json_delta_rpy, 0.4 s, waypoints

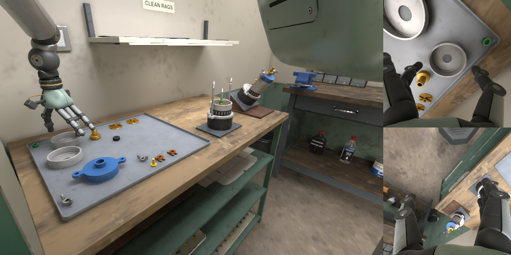R 449 -183 362, 0 0 -100, 0 100 0, 126, tips 0 -75 145, 23 74 147, 0 74 147, -23 74 147. L 463 653 59, -1 0 -100, 28 96 0, 100, tips 0 60 145, 23 -102 129, 0 -58 147, -23 -102 129. Base. Camera -153 219 343, 92 -2 -40, -2 -100 2

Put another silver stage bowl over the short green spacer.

{"right": {"position": {"x": 0.0, "y": 0.2, "z": 0.1}, "rotation": {"roll": 0.1, "pitch": -0.1, "yaw": 0.0}}, "left": {"position": {"x": -0.5, "y": -0.1, "z": -32.4}, "thumb": {"thumb_x": 0.0, "thumb_y": 0.2, "thumb_z": 0.3}, "index": {"index_x": 0.0, "index_y": 0.1, "index_z": 0.1}, "middle": {"middle_x": 0.0, "middle_y": 0.5, "middle_z": -0.1}, "ring": {"ring_x": 0.0, "ring_y": 0.4, "ring_z": 0.5}}}
